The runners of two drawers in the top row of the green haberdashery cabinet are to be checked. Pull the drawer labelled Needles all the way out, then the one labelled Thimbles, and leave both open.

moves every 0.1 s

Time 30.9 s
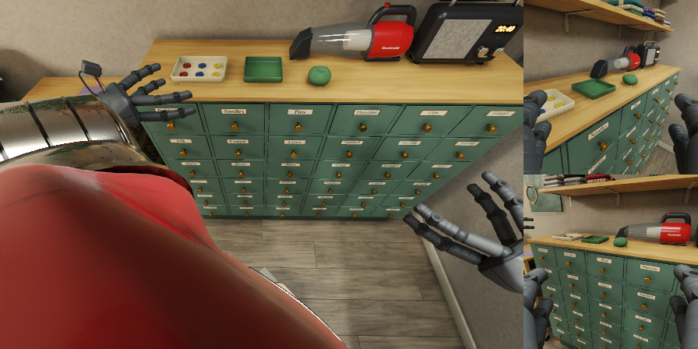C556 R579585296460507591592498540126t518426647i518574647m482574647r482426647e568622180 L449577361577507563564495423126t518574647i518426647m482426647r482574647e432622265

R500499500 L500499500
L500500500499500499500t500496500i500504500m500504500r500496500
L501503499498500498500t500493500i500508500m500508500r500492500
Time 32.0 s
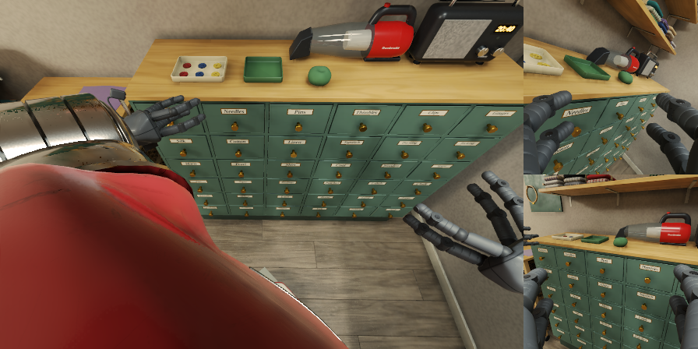C556 R579585296460507591592498540126t518426647i518574647m482574647r482426647e568622180 L455591361577504564559454433084t518553647i518453647m482453647r482547647e444623256

L510521503486499487500t500492500i500510500m500510500r500490500
L509522504486499487500t500491500i500505500m500505500r500495500
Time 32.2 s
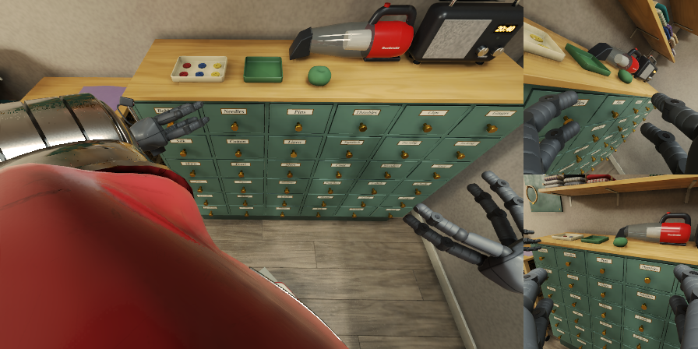C556 R579585296460507591592498540126t518426647i518574647m482574647r482426647e568622180 L458596361577503564554442439073t518548647i518459647m482459647r482541647e447623255

L509522505486499488500t500491500i500504500m500504500r500496500
L510521506486499488500t500496500i500501500m500501500r500499500e504498492
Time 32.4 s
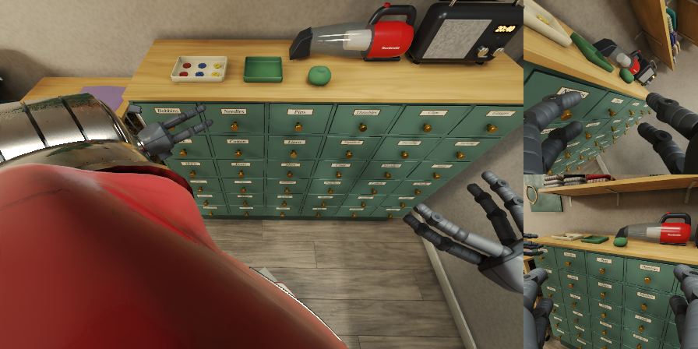C556 R579585296460507591592498540126t518426647i518574647m482574647r482426647e568622180 L459600362576502564550434443067t518544647i518461647m482461647r482539647e449623254

L510521507486498487500t500495499i500513498m500513498r500487498e493496489
L509522507486498487500t500499500i500501500m500501500r500499500e489496489
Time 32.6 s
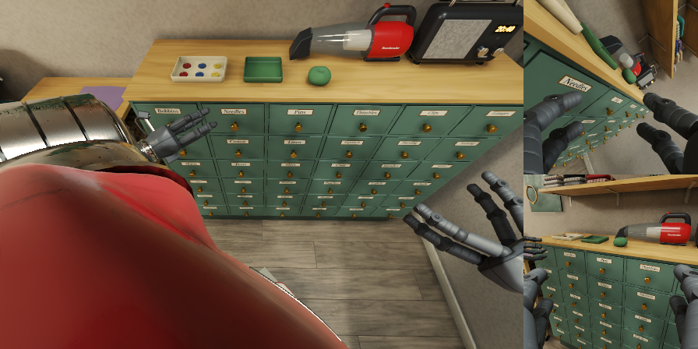C556 R579585296460507591592498540126t518426647i518574647m482574647r482426647e568622180 L461605364576502565544425451062t518541647i518463647m482463647r482537647e448622252

L509522508486498487500t500498500i500501500m500501500r500499500e491497494
L510521509487499488500t500498500i500495500m500495500r500505500e492497497
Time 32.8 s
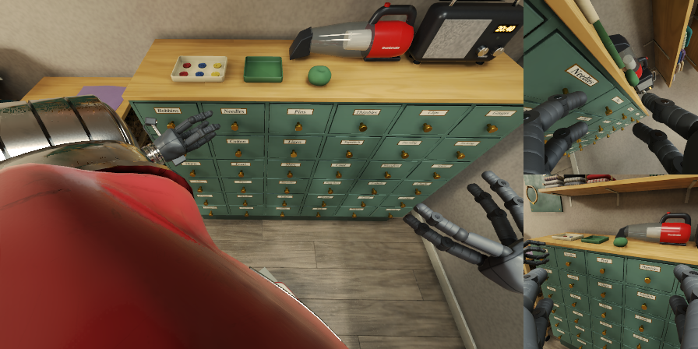C556 R579585296460507591592498540126t518426647i518574647m482574647r482426647e568622180 L464610366575501566535414462057t518539647i518466647m482466647r482534647e447621251

L510522510487499487500i500497500m500497500r500503500e495499501
L509522511486498487500
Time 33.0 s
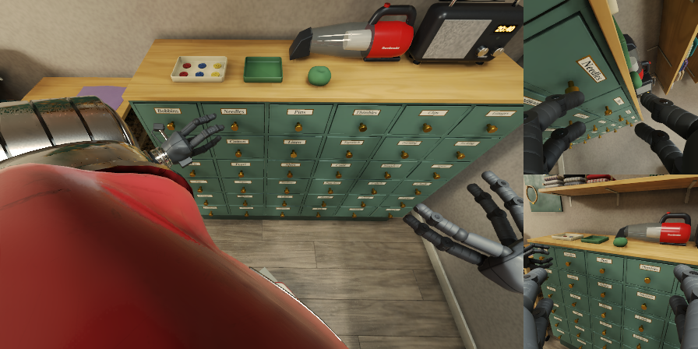C556 R579585296460507591592498540126t518426647i518574647m482574647r482426647e568622180 L466615368575500566527408470057t518538647i518464646m482464646r482536646e445621251

L510522513486498487500
L510521513486499488500
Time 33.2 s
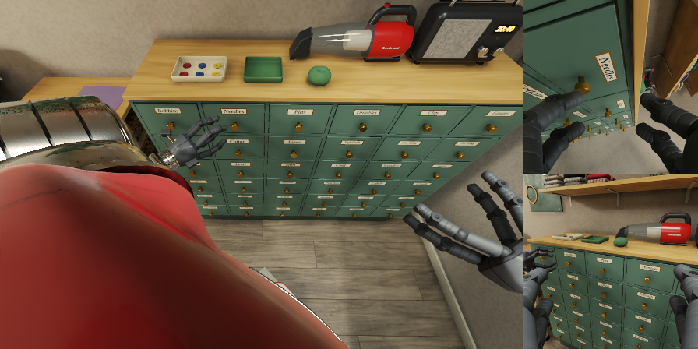C556 R579585296460507591592498540126t518426647i518574647m482574647r482426647e568622180 L468620371574500567517403481058t518537646i518464646m482464646r482536646e447622252

L509519513487499488500
L508518512488499489500
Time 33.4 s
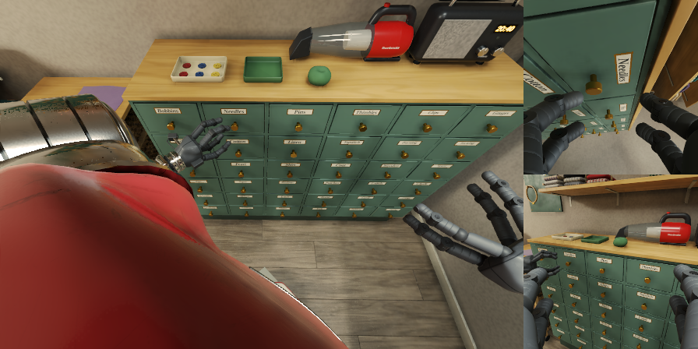C556 R579585296460507591592498540126t518426647i518574647m482574647r482426647e568622180 L470625374573500568508401490058t518537646i518464646m482464646r482536646e448623254

L506513509491499492500
L504509506494499495500
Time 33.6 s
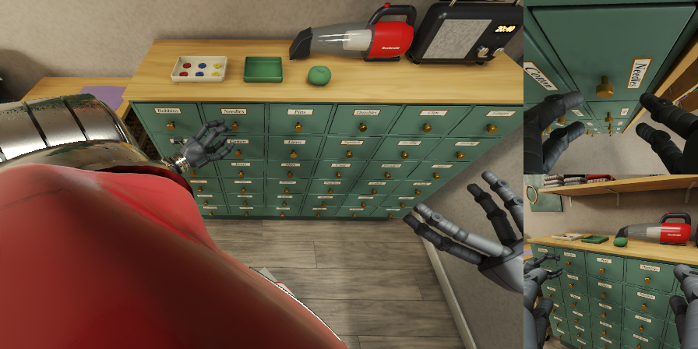C556 R579585296460507591592498540126t518426647i518574647m482574647r482426647e568622180 L471628376573500568502400497058t518537646i518464646m482464646r482536646e448623256

L502504503
hold
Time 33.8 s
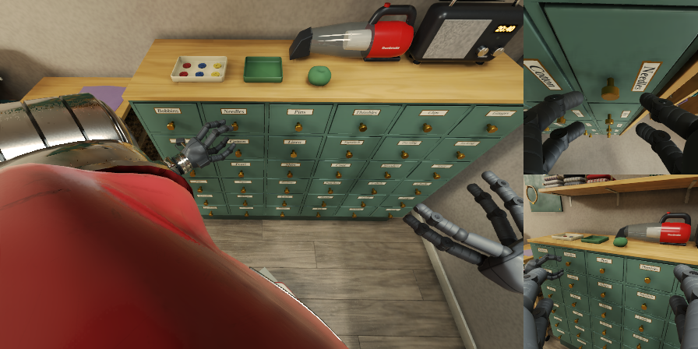C556 R579585296460507591592498540126t518426647i518574647m482574647r482426647e568622180 L472629376573500569500400499058t518537646i518464646m482464646r482536646e449624257

L500499500500500500500
L500498500
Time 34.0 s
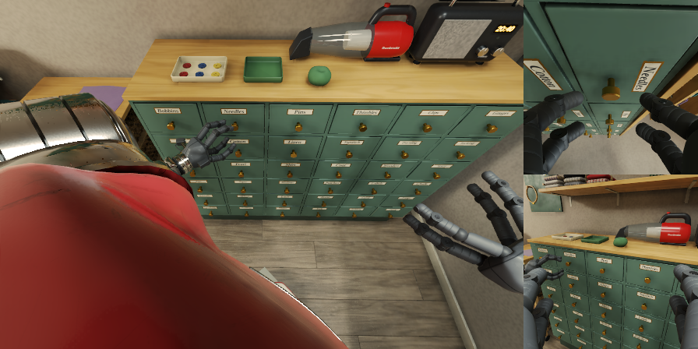C556 R579585296460507591592498540126t518426647i518574647m482574647r482426647e568622180 L472629377573500569500400500058t518537646i518464646m482464646r482536646e449624257

hold
L502498502t500496500i500504500m500504500r500496500
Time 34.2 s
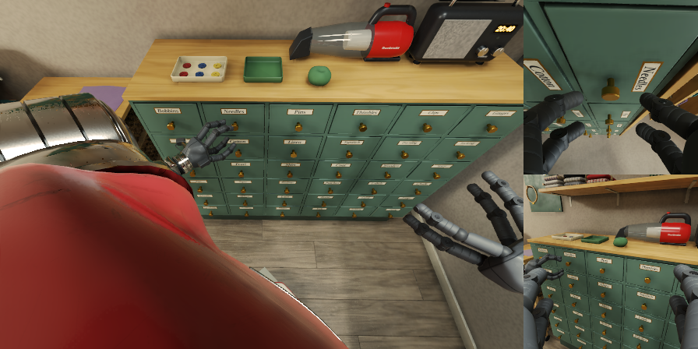C556 R579585296460507591592498540126t518426647i518574647m482574647r482426647e568622180 L472629377573500569500400500058t518537646i518464646m482464646r482536646e449624257

L506499505t500495500i500505500m500505500r500495500
L509499509t500495500i500505500m500505500r500495500
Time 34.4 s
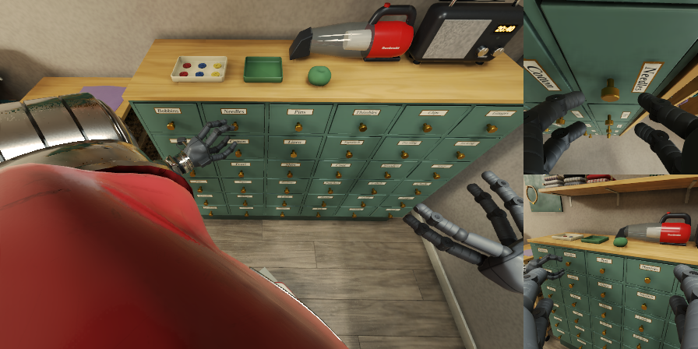C556 R579585296460507591592498540126t518426647i518574647m482574647r482426647e568622180 L473629377573500569500400500054t518535646i518465647m482465647r482535647e449624258

L512499512t500495500i500505500m500505500r500495500
L512498511t500495500i500505500m500505500r500495500
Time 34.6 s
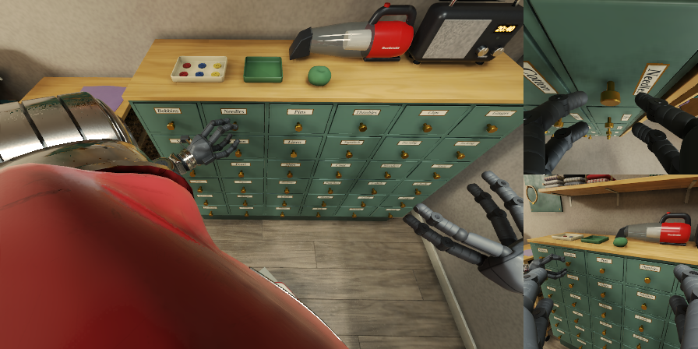C556 R579585296460507591592498540126t518426647i518574647m482574647r482426647e568622180 L475629379573500569500400500048t518532647i518468647m482468647r482532647e450624260

L510499509t500495500i500505500m500505500r500495500e507502509
L506499506t500495500i500505500m500505500r500495500e495500504
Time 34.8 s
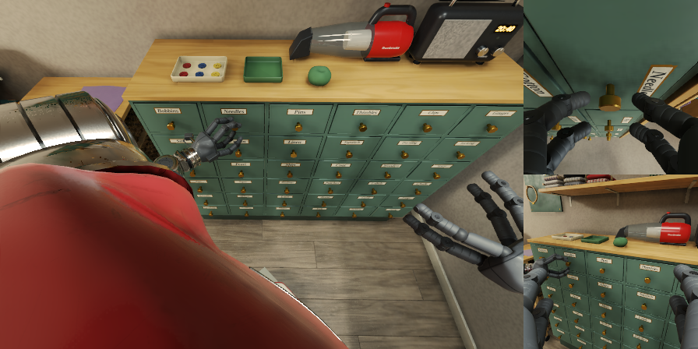C556 R579585296460507591592498540126t518426647i518574647m482574647r482426647e568622180 L478629382573500569500400499041t518528647i518472647m482472647r482528647e451625261

L503499503t500499500i500502500m500502500r500498500e475497499
Lt500493498i500511497m500511497r500489497e461494496
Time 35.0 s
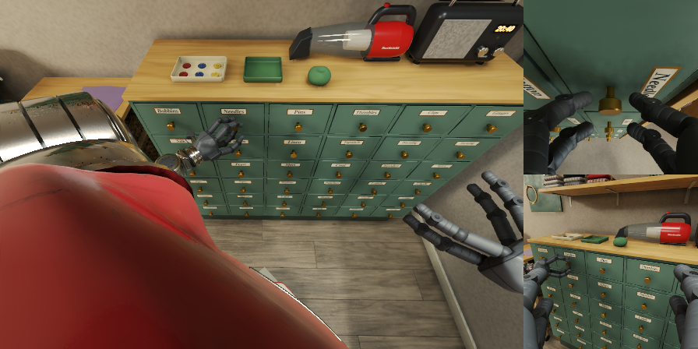C556 R579585296460507591592498540126t518426647i518574647m482574647r482426647e568622180 L479629383573500569500400500036t518526647i518474647m482474647r482526647e447624261

Lt500498500i500501500m500501500r500499500e458492497
Lt500496499i500505499m500505499r500495499e460490500
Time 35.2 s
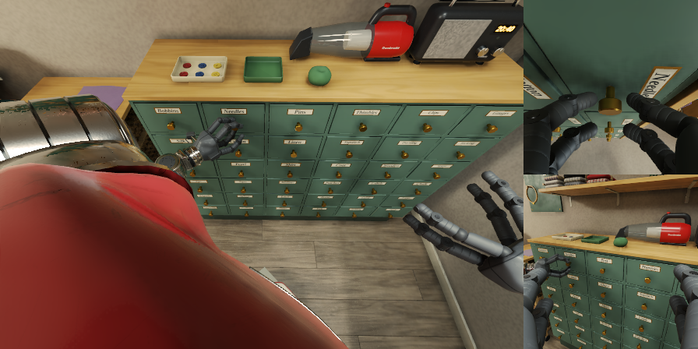C556 R579585296460507591592498540126t518426647i518574647m482574647r482426647e568622180 L479629383573500569500400500028t518523646i518479645m482479645r482521645e438623261

Lt500492498i500511497m500511497r500489497e460488502
Lt500501501i500498501m500498501r500502501e462487504
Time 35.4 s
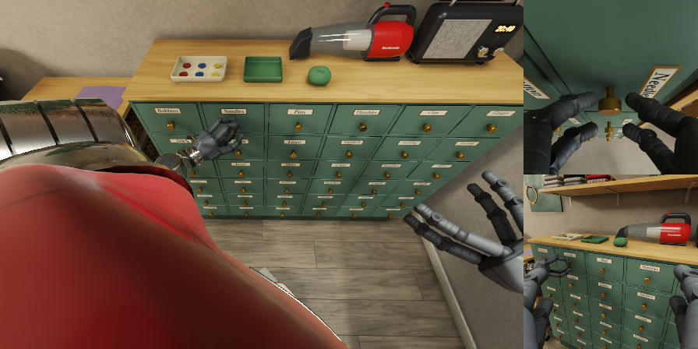C556 R579585296460507591592498540126t518426647i518574647m482574647r482426647e568622180 L479629383573500569500400500024t518520645i518481645m482481645r482519645e429620261

Le465487506
Li500493502e468487508
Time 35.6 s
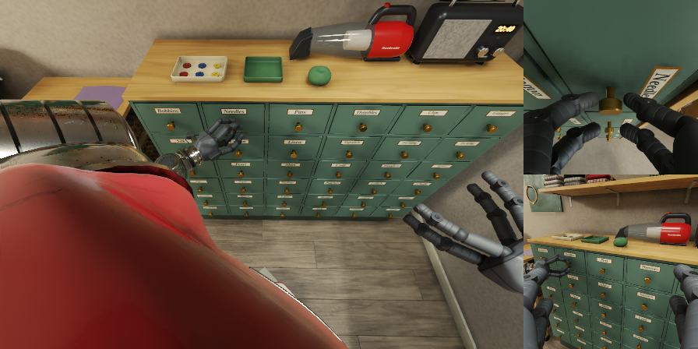C556 R579585296460507591592498540126t518426647i518574647m482574647r482426647e568622180 L479629383573500569500400500027t518522646i518479646m482480646r482520646e422617262

Li500497501e471487509
Li500499500e473487509
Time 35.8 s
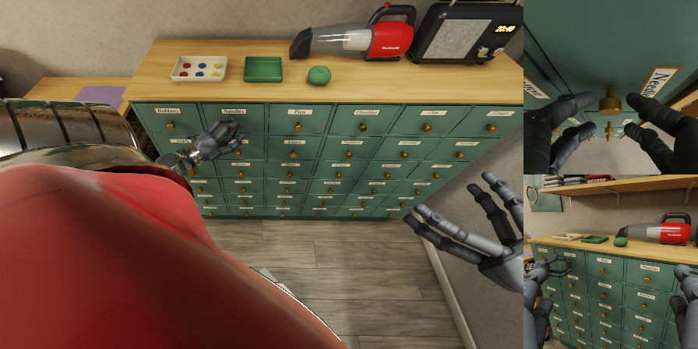C556 R579585296460507591592498540126t518426647i518574647m482574647r482426647e568622180 L479629383573500569500400500032t518523647i518476647m482477647r482523647e416615264

Lt500499500i500501500m500501500r500499500e476487510
L501499500t500495500i500505500m500504500r500496500
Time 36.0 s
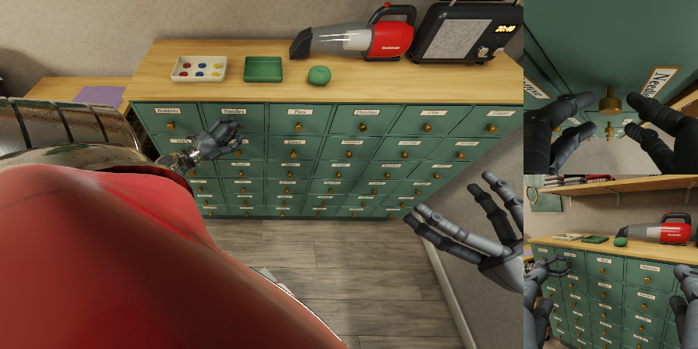C556 R579585296460507591592498540126t518426647i518574647m482574647r482426647e568622180 L479629383573500569500400500031t518523647i518476647m482476647r482523647e410612266

L502499502t500492500i500508500m500508500r500492500
Lt500495500i500510500m500510500r500490500
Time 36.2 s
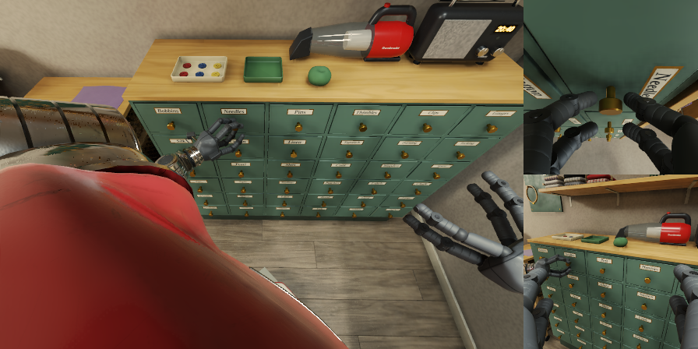C556 R579585296460507591592498540126t518426647i518574647m482574647r482426647e568622180 L479629383573500569500400500023t518519647i518480647m482480647r482520647e410611267

Lt500494500i500506500m500505500r500495500
Lt500499500i500500499m500505500r500495500
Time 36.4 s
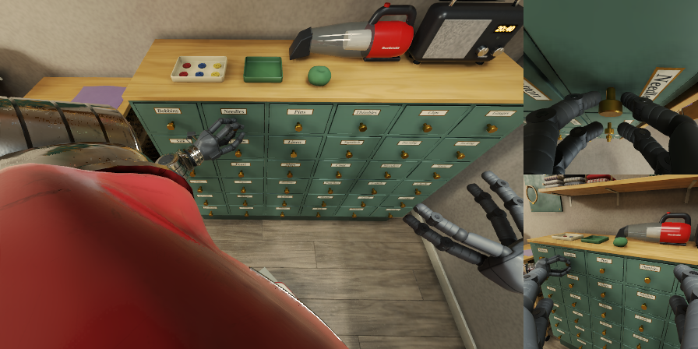C556 R579585296460507591592498540126t518426647i518574647m482574647r482426647e568622180 L479629383573500569500400500019t518517647i518482647m482484647r482516647e410612267

Lt500492497i500511495m500509496r500491496
Lt500483492i500525488m500521489r500479489
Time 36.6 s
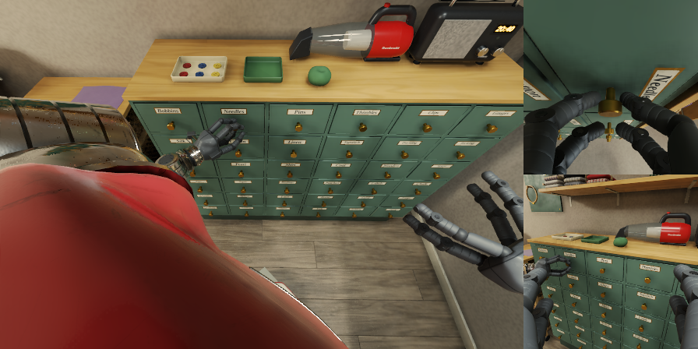C556 R579585296460507591592498540126t518426647i518574647m482574647r482426647e568622180 L479629384573500569500400500018t518516647i518482647m482488646r482512646e410612267

Lt500479489i500531484m500525485r500475485
Lt500482491i500527486m500517490r500483490
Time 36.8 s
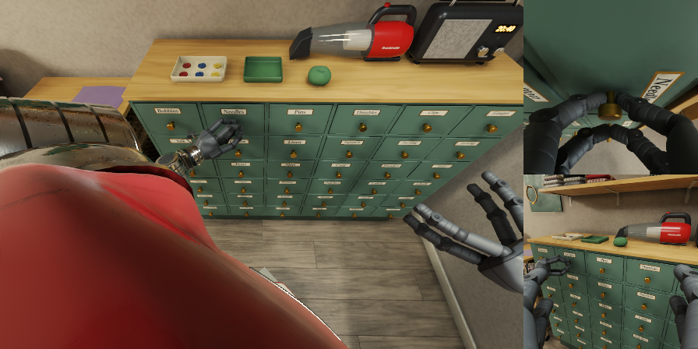C556 R579585296460507591592498540126t518426647i518574647m482574647r482426647e568622180 L479629384573500569500400500007t518511645i518489645m482495642r482505642e410612267

Lt500484493i500523489m500516492r500484492
Lt500485494
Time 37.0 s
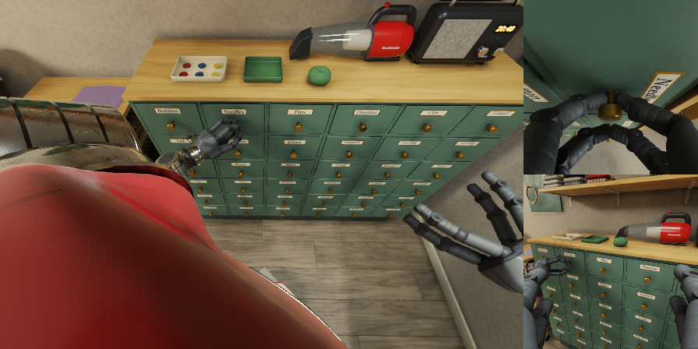C556 R579585296460507591592498540126t518426647i518574647m482574647r482426647e568622180 L479629384573500569500400499006t519511645i518489645m482495642r482505642e410612268

Lt500486494i500522490m500515493r500485493
L501499495t500487494i500521490m500514494r500486494
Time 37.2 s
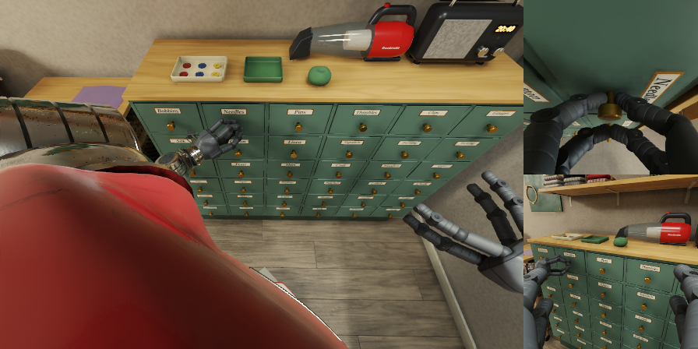C556 R579585296460507591592498540126t518426647i518574647m482574647r482426647e568622180 L479629384573500569500400499006t519511645i518489645m482495642r482505642e410612268

L501499491t500488494i500519491m500512494r500488494
L500499483t500489495i500517492m500510495r500490495
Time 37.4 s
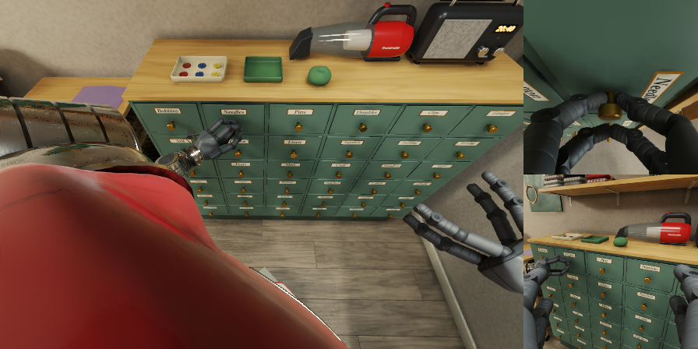C556 R579585296460507591592498540126t518426647i518574647m482574647r482426647e568622180 L479629383573500569500400499006t519511645i518489645m482495643r482505643e410612266

L500499474t500491496i500515493m500509496r500491496
L500499464i500514494m500508497r500492497
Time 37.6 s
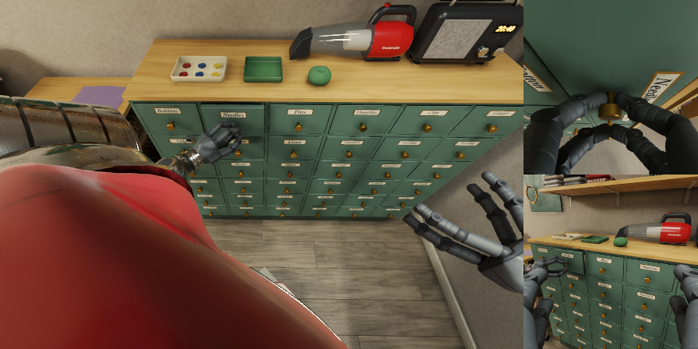C556 R579585296460507591592498540126t518426647i518574647m482574647r482426647e568622180 L479629379573500569500400499006t519511645i518489645m482494643r482506643e410611262

L500499455t500492497i500513495m500507497r500493497e501489459
L500499446m500506497r500494497e504485450
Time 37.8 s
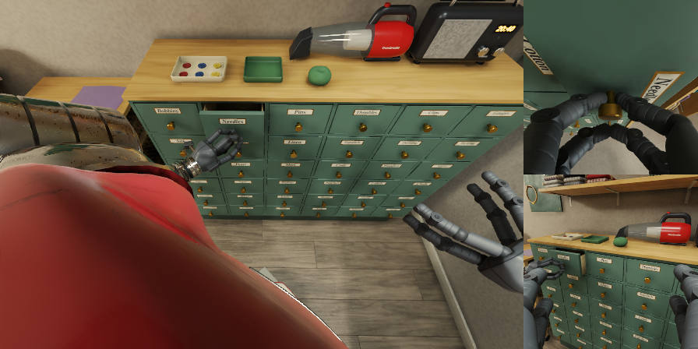C556 R579585296460507591592498540126t518426647i518574647m482574647r482426647e568622180 L479629370573500569500400499007t519511645i518489645m482494643r482506643e410609254

L500499441t500493497i500512495e510482445
L500499439t500493497i500511495m500505498r500495498e516480442
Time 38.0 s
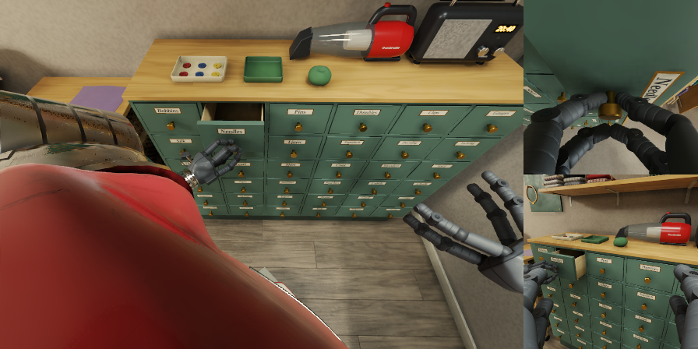C556 R579585296460507591592498540126t518426647i518574647m482574647r482426647e568622180 L479629359572500569500400500007t519512646i518489646m482494643r482506643e412605244

L500499438t500494497i500510495m500504498r500496498e519476442
L500499442e521475448
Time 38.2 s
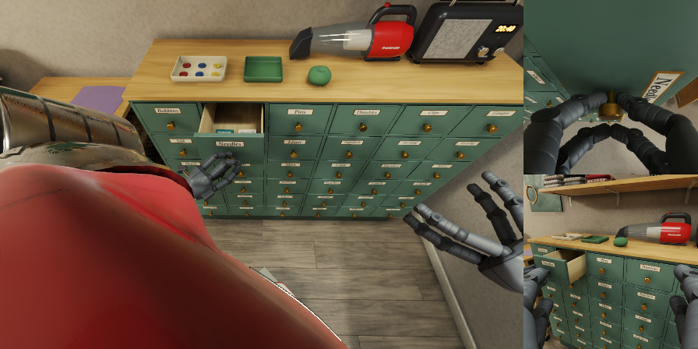C556 R579585296460507591592498540126t518426647i518574647m482574647r482426647e568622180 L479629347572500569500400500007t519512646i518489646m482494643r482506643e415601232

L500499448i500510496
L500499455i500511496m500505498r500495498e514475465
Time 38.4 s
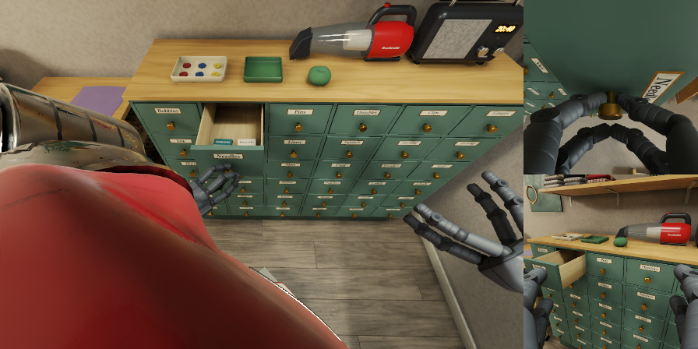C556 R579585296460507591592498540126t518426647i518574647m482574647r482426647e568622180 L479629337572500569500400499007t519512645i518488645m482494643r482506643e420596223

L500499463t500492497i500512495m500507497r500493497e504477475
L500499473i500513494e499481483
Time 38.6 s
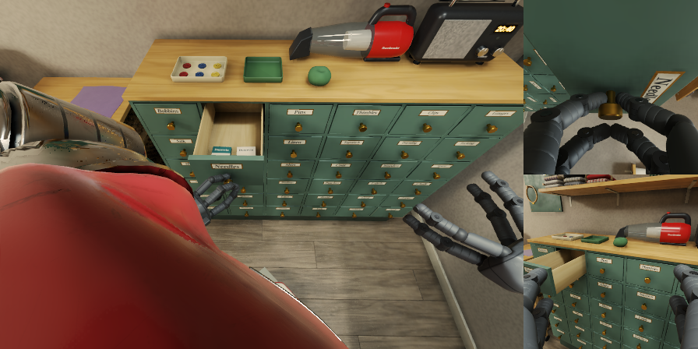C556 R579585296460507591592498540126t518426647i518574647m482574647r482426647e568622180 L478629331572500569500400500007t519512645i518488646m482494643r482506643e421591218

L501499480e498486490
L501499486e497490494
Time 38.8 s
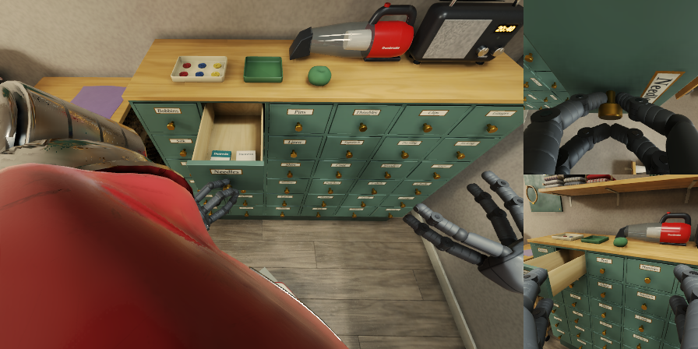C556 R579585296460507591592498540126t518426647i518574647m482574647r482426647e568622180 L478629326572500569500400499007t519512645i518488646m482494643r482506643e420588216

L501499490e496493497
L501499494i500512495m500506498r500494498
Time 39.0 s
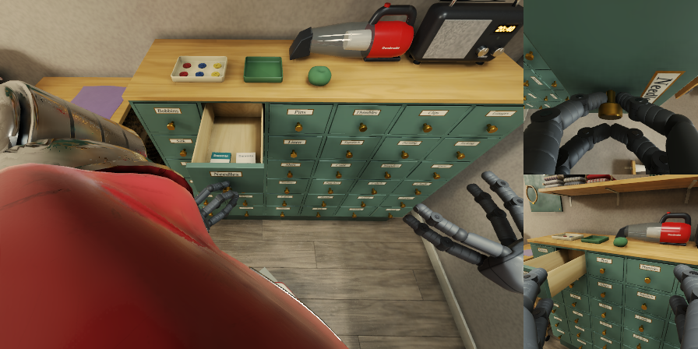C556 R579585296460507591592498540126t518426647i518574647m482574647r482426647e568622180 L479629325572500569500400499007t519512646i518488646m482494643r482506643e419587215

hold
hold
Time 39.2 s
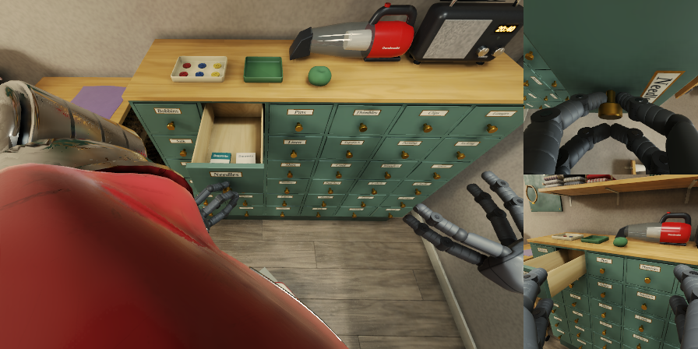C556 R579585296460507591592498540126t518426647i518574647m482574647r482426647e568622180 L479629324572500569500400499008t519512646i518488646m482494644r482506644e419587215

R500501503499501500500t500502500i500498500m500498500r500502500 Lt500495498i500507497m500503498r500497498
R500504510497502499500t500506500i500494500m500494500r500506500 L501499495t500499499i500502499m500501499r500499499
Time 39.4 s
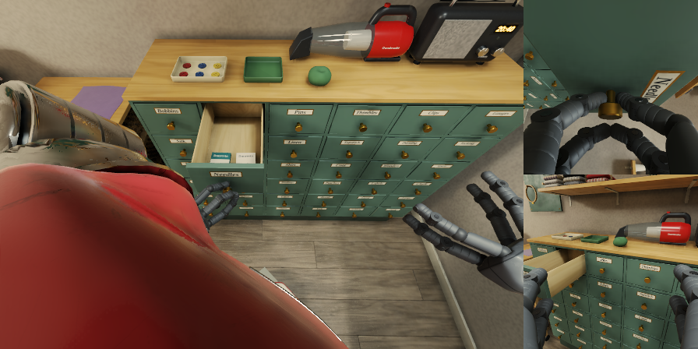C556 R579585296460507591592498540126t518426647i518574647m482574647r482426647e568622180 L479629325572500569500400499008t519512646i518488646m482494644r482506644e419587215

R500508520494503499500t500509500i500491500m500491500r500509500 Lt500501500i500499500m500499500r500501500
R501513530492505499500t500510500i500490500m500490500r500510500
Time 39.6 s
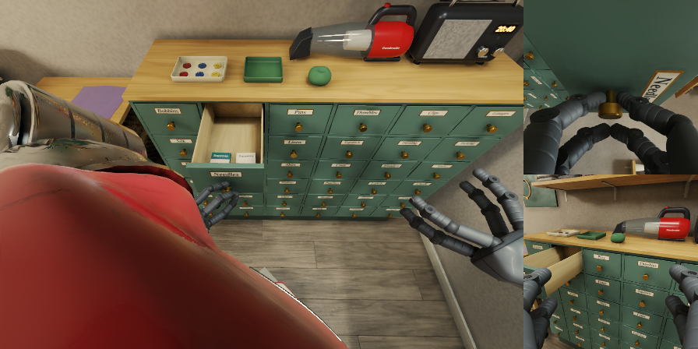C556 R579587301462512592592499538120t518432647i518568647m482568647r482432647e569622184 L479629325573500569500400499011t519513646i518487646m482493644r482507644e419587216

R501517538490506498500t500509500i500490500m500490500r500510500 Lt500501500i500500499m500499500r500501500
R500520544488507498500t500507500i500490500m500490500r500510500 L500499497i500501499m500499500r500501500
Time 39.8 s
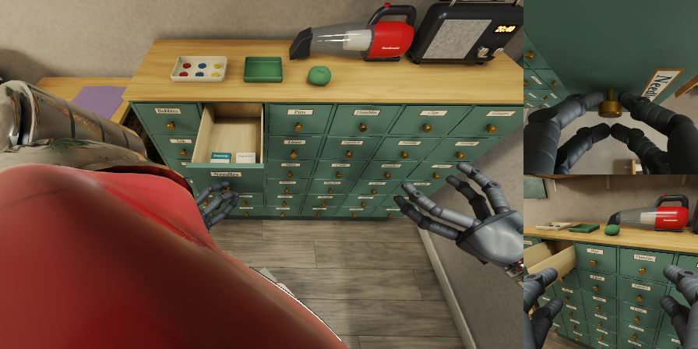C556 R579591309466518592594500534107t518439647i518561647m482561647r482439647e570622190 L479629324573500569500400499014t519515646i518484647m482492644r482508644e419587215

R500521546487507498500t500506500i500489500m500489500r500511500 Lt499503499i500499499m500496500r500504500
R501521547487507498500t500505500i500489500m500489500r500511500 L499499497t499507500i500495499m500490501r500510501
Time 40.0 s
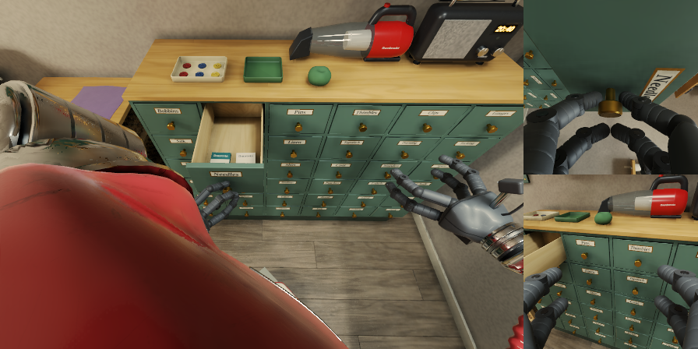C556 R579596319471527592596502530096t518443647i518555647m482555647r482445647e571622199 L479629324573500569500400499017t519516646i518483647m482491644r482509644e419587215

R501520547488507497500t500506500i500489500m500489500r500511500e495495546 L497499496t499512500i500490499m500485502r500515502
R500520547488508497500t500507500i500489500m500489500r500511500e493493546 L493500495t499504500i500497499m500494502r500506502
